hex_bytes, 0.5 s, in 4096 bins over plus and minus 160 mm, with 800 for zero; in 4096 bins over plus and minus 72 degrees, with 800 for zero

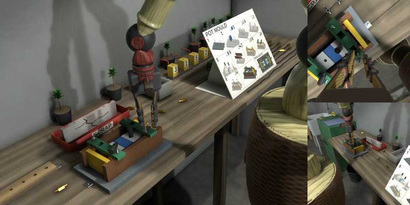R -58 572 902, 0 100 0, 98 0 21, 22. Camera 693, -3 49 87, 100 7 0

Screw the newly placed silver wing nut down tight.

83270875080480036EFFD
